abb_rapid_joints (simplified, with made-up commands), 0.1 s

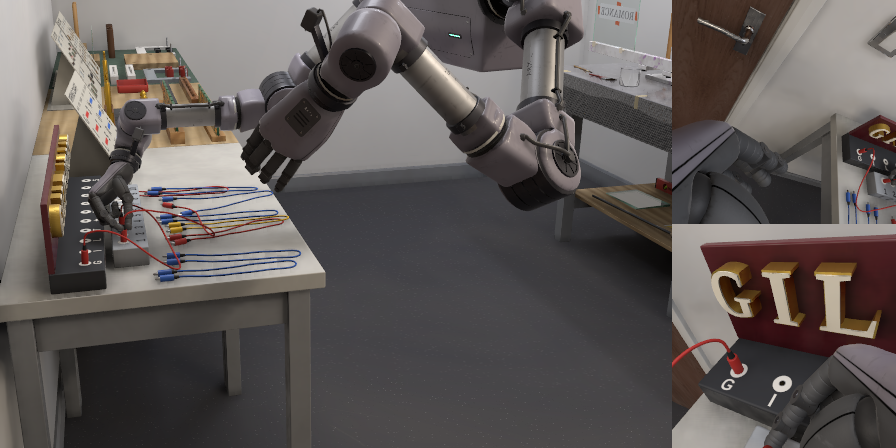R joints 33 19 57 56 -70 1, 610 -311 72, -16 66 -73, 98 -1 -22, 0, tips 15 37 124, 21 53 124, 5 43 69, -11 40 60, -27 37 55. L joints 29 38 112 84 -100 69, 499 250 369, -33 -83 -46, -84 3 55, 96, tips 15 12 123, 26 -105 124, 5 -106 125, -16 -106 122, -40 -102 103. Torso joints 586. Base. Camera 961 1306 648, -43 -84 -34, -89 46 0
T_ROB_R: MoveAbsJ [32.6,19.4,56.7,56.1,-69.6,1.3], v10, fine, tool0;
T_ROB_R: g_MoveTo 0.0;
T_ROB_R: Set_thumb [15.0,36.9,124.1];
T_ROB_R: Set_index [20.9,52.6,124.3];
T_ROB_R: Set_middle [5.0,43.4,68.6];
T_ROB_R: Set_ring [-11.4,40.3,60.5];
T_ROB_R: Set_little [-27.1,37.5,55.0];
T_ROB_L: MoveAbsJ [29.2,37.7,111.5,84.0,-100.3,68.7], v10, fine, tool0;
T_ROB_L: g_MoveTo 96.0;
T_ROB_L: Set_thumb [15.0,12.0,123.1];
T_ROB_L: Set_index [25.9,-105.4,124.4];
T_ROB_L: Set_middle [5.0,-106.2,125.3];
T_ROB_L: Set_ring [-16.1,-106.3,121.7];
T_ROB_L: Set_little [-39.7,-102.1,103.2];
Set_torso [586.2];
Set_base [0.0,0.0,0.0];

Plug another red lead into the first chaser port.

T_ROB_R: MoveAbsJ [31.7,19.1,56.1,55.9,-69.0,0.7], v100, fine, tool0;
T_ROB_R: Set_thumb [16.0,43.9,122.1];
T_ROB_R: Set_index [20.9,47.6,123.3];
T_ROB_R: Set_middle [5.0,43.4,65.6];
T_ROB_R: Set_ring [-11.4,41.3,57.5];
T_ROB_R: Set_little [-27.1,38.5,53.0];
T_ROB_L: MoveAbsJ [29.0,38.1,111.8,84.4,-100.1,68.9], v20, fine, tool0;
Set_base [0.2,0.2,0.0];
